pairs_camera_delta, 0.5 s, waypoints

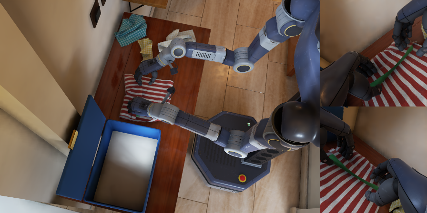R -69 -113 1327, -18 60 78, -97 2 -24, 30, tips 15 25 124, 21 70 125, 4 70 125, -13 69 122, -28 72 109. L -91 0 1284, -14 17 98, 90 44 6, 30, tips 15 -24 124, 21 -69 125, 4 -70 125, -12 -70 121, -27 -72 109. Base. Camera 1233, 2 -37 -93

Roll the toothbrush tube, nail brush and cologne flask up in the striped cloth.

R: position x=+6 y=-12 z=-27 rotation rx=-0.1 ry=+0.0 rz=+0.0 grip=-1 thumb thumb_x=+0 thumb_y=+0 thumb_z=+0 index index_x=+0 index_y=+0 index_z=+0 middle middle_x=+0 middle_y=+0 middle_z=+0 ring ring_x=+0 ring_y=+0 ring_z=+0 little little_x=+0 little_y=-1 little_z=+0 | L: position x=+4 y=-10 z=-28 grip=-1 thumb thumb_x=+0 thumb_y=+0 thumb_z=+0 index index_x=+0 index_y=+0 index_z=+0 middle middle_x=+0 middle_y=-1 middle_z=+0 ring ring_x=+0 ring_y=+0 ring_z=+0 little little_x=-1 little_y=+1 little_z=+0 | base forward=+0 left=+0 turn_left=+0.0
